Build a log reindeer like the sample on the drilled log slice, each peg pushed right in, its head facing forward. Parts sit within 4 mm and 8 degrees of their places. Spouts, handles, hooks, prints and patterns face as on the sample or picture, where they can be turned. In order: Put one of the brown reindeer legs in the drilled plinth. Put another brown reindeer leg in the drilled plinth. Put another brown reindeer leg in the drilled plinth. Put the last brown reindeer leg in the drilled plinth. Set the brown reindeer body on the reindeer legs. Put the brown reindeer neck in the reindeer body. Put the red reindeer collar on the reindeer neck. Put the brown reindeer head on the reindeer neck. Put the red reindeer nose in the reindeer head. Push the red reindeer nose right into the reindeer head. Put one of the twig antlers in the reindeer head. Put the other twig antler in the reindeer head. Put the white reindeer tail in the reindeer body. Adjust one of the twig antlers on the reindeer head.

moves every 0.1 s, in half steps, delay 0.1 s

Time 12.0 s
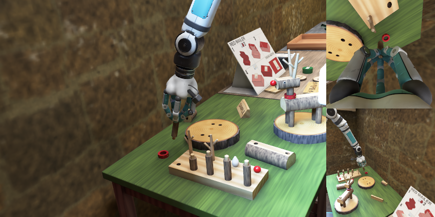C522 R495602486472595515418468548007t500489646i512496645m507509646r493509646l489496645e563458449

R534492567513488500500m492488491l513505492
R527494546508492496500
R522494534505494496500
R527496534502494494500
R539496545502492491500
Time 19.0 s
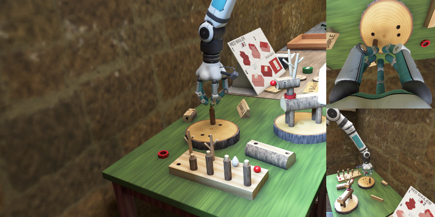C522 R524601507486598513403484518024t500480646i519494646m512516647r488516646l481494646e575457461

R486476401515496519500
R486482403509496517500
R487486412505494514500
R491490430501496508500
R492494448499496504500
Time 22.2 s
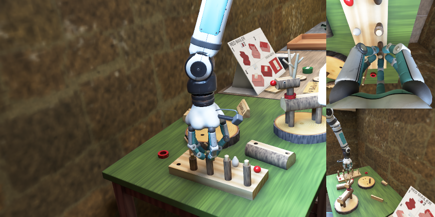C522 R512614440500600500400500508024t500480646i519494646m512516647r488516646l481494646e556459432

hold
Rt500501500i499500500m499498500r501499500l501500500
Rt500505500i496501500m497496500r503496500l505501500
Rm497496500
Rt500505500i496502500m497496500r503496500l505502500
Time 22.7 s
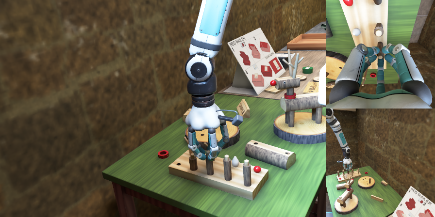C522 R512614440500600500400500508016t500484647i516495647m510513647r490514647l484495647e555460432

Rt500505500i495502500m497495500r503496500l505502500
Rt500499500m500499500r500500499l501501500
Rt500502499i498500499m498497498r502497498l503501498
Rt500506496i493502495m494492494r505493495l508503495
Rt500508496r505492496l509503495
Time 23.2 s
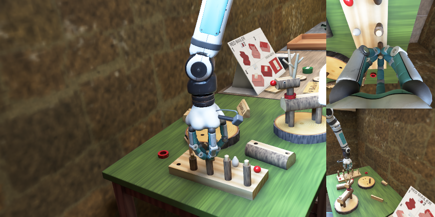C522 R512614440500600500400500508013t500485647i514495646m509512647r491512646l486495647e555459432

hold
Rr504495497
Ri494502497m495494496r504495497l507503496
Rt500506497i493503496m494493496r505494496l508503496
R503500500t500507496i491503495m494492494r505493495l509503495
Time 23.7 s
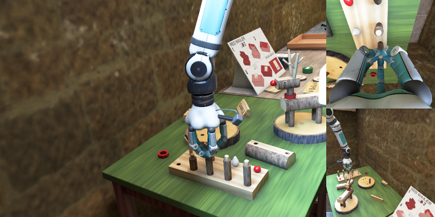C522 R512614440500600500400500508007t500488646i511496645m507509645r493509645l489496645e556459431

R503490500t500508496m493491494r506492495l510504494
R504478501i489504494m492490493r506491494l511504493
R506456502501502506500t500509495i488504493m492489492r507490493l512504492
R506436505503506512500
R509418517504510521500
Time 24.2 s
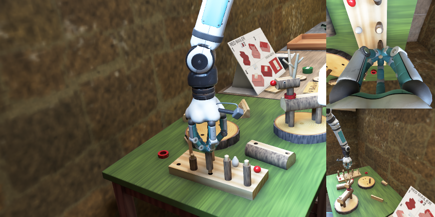C522 R512606440496600501401496510007t500488646i511496645m507509645r493509645l489496645e563453430

R513410533506514525500
R520418553506516525500
R524434571507516523500
R527454586508514519500
R528472592507514513500
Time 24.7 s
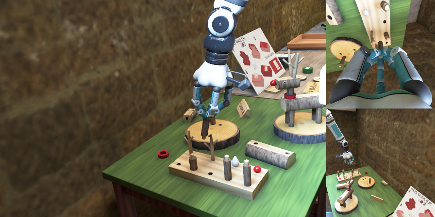C522 R517586458474596510407472523007t500488646i511496645m507509645r493509645l489496645e584440431

R525488585507514508500
R523498575506512505500
R517500556506510502500
R514502541
R514504538501506498500
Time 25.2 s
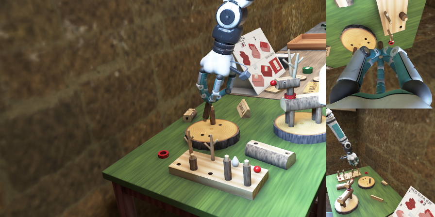C522 R521585474472595516410469530007t500488646i511496645m507509645r493509645l489496645e587440437

R516508548501508498500i488505492m491489492l512504493
R522514567499512494500
R524520584496514492500
R526528594494514488500
R528532595491516485500
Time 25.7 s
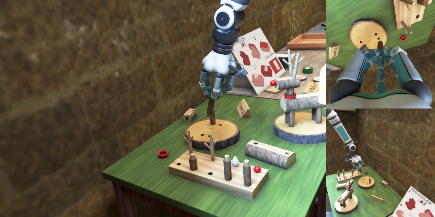C522 R527591495481597515412477541006t500488646i511496645m506509646r493509645l489496645e583445447

R526538594488516483500
R525542590483514482500
R522546580482514481500
R518546562482512484500
R512536537490508490500
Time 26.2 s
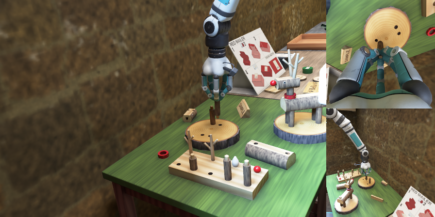C522 R533604515498600501416498554006t500488646i511496645m506509646r493509645l489496645e576459466

R505522516496504495500
R502510504
R503504500
hold
hold
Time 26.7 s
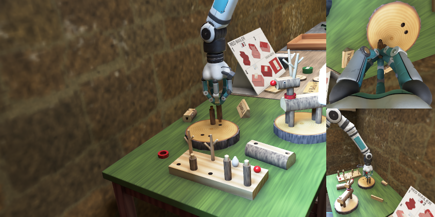C522 R533606516500600500416500555006t500488646i511496645m506509646r493509645l489496645e574463469

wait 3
R500508500
R502518501502500501500
R502524501m492488491
R503524500500500503500
R501526498
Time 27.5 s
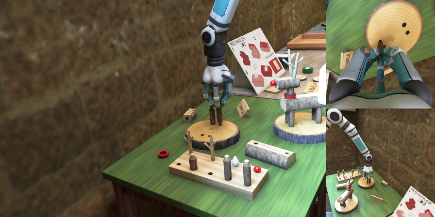C522 R533611517499600501416498555006t500489645i511496645m507509646r493509645l489496645e573465471

R504528498
R502530497
R502528497
R502530497500500500500i488504493m492489492
hold
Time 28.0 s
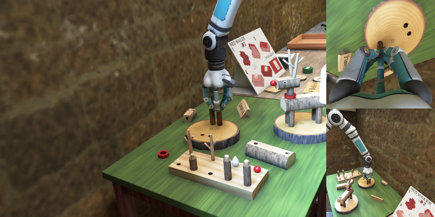C522 R533613517498600501416498555006t500489645i511496645m507509645r494509645l489497645e572467472

hold
hold
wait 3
R504522498
R504514498
R501506498
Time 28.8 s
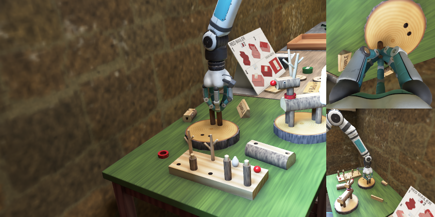C522 R533613516498600501416497555006t500489645i511496645m507509645r494509645l489497645e572467472

R501500498t500506496i491503494m494492494r506492494l510503494
R501498498t500502499i497501498m498497498r502497498l503501498
Rt500499500i501500500m500501500r500501500l499500500
Rr499501500
Ri501500500m501501500l499500500
Rt500499500i501500500r499501500l499500500
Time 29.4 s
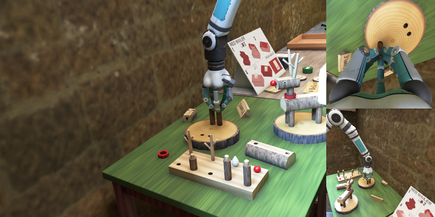C522 R533613516498600501416498555010t500487645i513496645m508511646r493511646l487497645e572466472

Rt500497500i503499500m502502500r498502500l497499500
Rt500496500i502499500m502503500r498502500
Ri502499500m502503500r498502500
Rt500498501i502499501r498502501l498499501
Rt500498501i503499501m501502501r498502501l498499501
Rm501502501l498499501
hold
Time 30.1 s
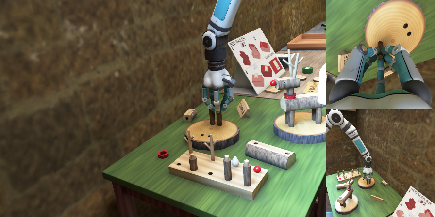C522 R533613516498600501416498555021t500481646i518494646m511515646r489515646l483495646e572466472

Rt500499500
Rl499499500
R503498500r500501500
R503486500
R502474497t500499500i501500500m501501500r499501500l499500500
R503466487505496504500l499500500
R500464470510490507500
R497466445516484512500
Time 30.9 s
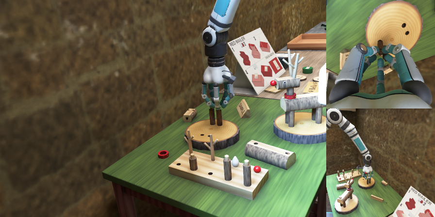C522 R533607515496600503415495553023t500480646i518494646m512516646r488516646l482494646e575460467

R495472421518478516500
R494478402519474517500
R492482395518472516500
R492488395515474514500
R493494404510476510500
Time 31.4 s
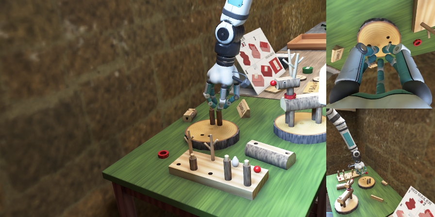C522 R530601489479596518408474528023t500480646i519494646m512516647r488516646l481494646e578449451

R493496424505480506500
R494498442500486503500
R495498454500490500500
R495500454500488500500
R494500435500484497500
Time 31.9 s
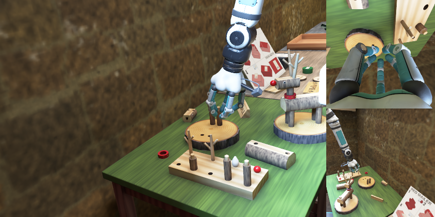C522 R528600475474595517406471516023t500480646i519494646m512516647r488516646l481494646e577446444

R493500414496478495500
R490500399494474488500
R487504392492472484500
R486508393491472478500
R488512397491474475500
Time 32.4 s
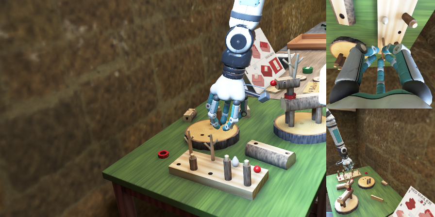C522 R525602448483598506402483493023t500480646i519494646m512516647r488516646l481494646e573446433

R490516414491476475500
R493520434494480478500
R496516456497488485500
R498512476497492490500
R500506490
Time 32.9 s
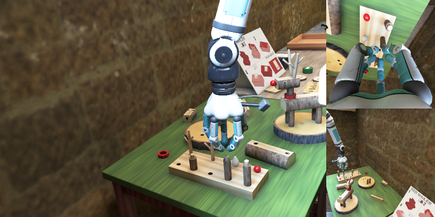C522 R523606432499600501402499479023t500480646i519494646m512516647r488516646l481494646e565450426

R502502497
hold
R503498500
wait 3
R503506500
R503514500
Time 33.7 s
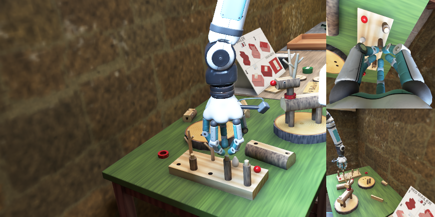C522 R523607431500600500402500478023t500480646i519494646m512516647r488516646l481494646e564451426

R503524500498500499500
R502530501
R502526501
R504518501
hold
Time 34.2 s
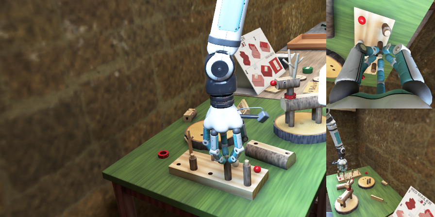C522 R523614431500600500402500478023t500480646i519494646m512516647r488516646l481494646e559456427

hold
hold
Rt500503500i497501500m498497500r502498500l503501500
Rt500504500i496501500m497496500r503496500l504501500
Rt500504500i496501500m497496500l504501500
Rt500504500i495501500m497496500r503496500l505501500
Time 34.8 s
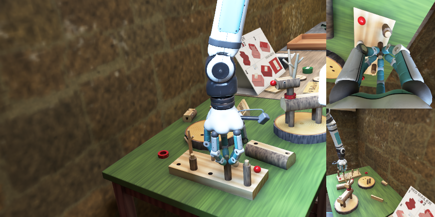C522 R524614431500600500402500478017t500483646i516495647m510513647r490514647l484495647e559456427

Rt500504500i495502500m497496500r503496500l505501500
R503500500i495502500m499499500r503496500l501500500
Rt500502498i496502497m497496497r503496497l505502497
Rt500505496i493503494m495493494r505493494l509503494
Rt500504497i493502495m495493495
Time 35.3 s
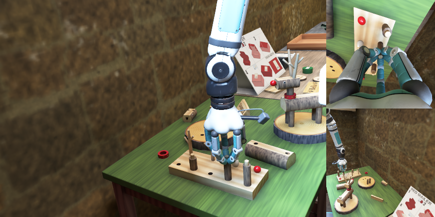C522 R524614431500600500402500478010t500486646i512496647m508510646r492510647l487496646e559456427

Rt500504498i494502497l506502497
Rt500505498i493502497m495494497r504495497l507502497
Rt500506497i491503495m495493495r505494496l509503495
Rt500507497i490503495m494492495r505492495l510503495
R503496500t500507496i489503494m494491494r506491494l511504494
R503484500t500508496i488504493m493490493l512504493
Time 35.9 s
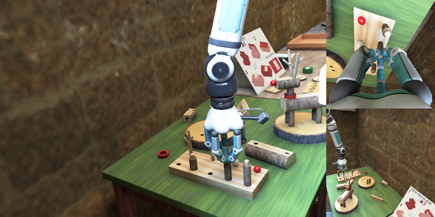C522 R524614431500600500402500478007t500488645i511496646m506509645r493509645l488496646e559455427

R505464504501500506500t500509495i487504492m492489492r508490493l513504492
R508442509501502511500
R515426524504506518500
R520420546505508524500
R526426568508508526500
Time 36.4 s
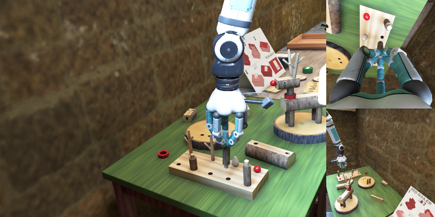C522 R525598436488599502403488481006t500488645i511497646m506509645r493509646l488496646e576444427

R529438583509510525500
R525454592511510519500
R517466599511510511500
R510476596510508507500
R504486584508508503500
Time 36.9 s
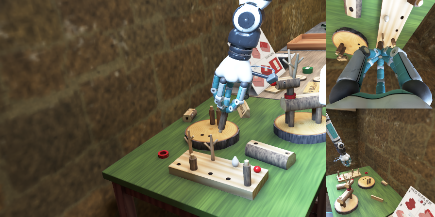C522 R530587460473596512404475487006t500488645i511497646m506509646r493509646l488496646e591438431

R498494564504506501500
R497498546503504500500
R494500544501504498500
R489500554501504496500
R478506571498506493500
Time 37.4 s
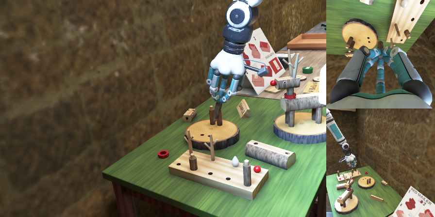C522 R528586475475596515403476491006t500488645i511497646m506509646r493509646l488496646e589440437

R466516587494508488500
R455530591489510484500
R451542586486510479500
R456554570484508478500
R467564550483508479500m493488492r507490493l514504492
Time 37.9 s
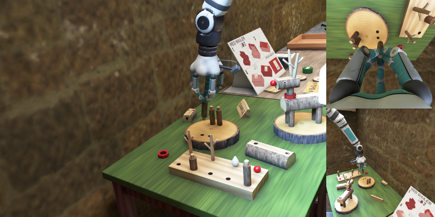C522 R516596496492599506400492501006t500488645i511497646m506509646r493509646l488496646e572454454

R481560528485506483500
R493540512493504490500
R498520503498502496500
R500508500
hold
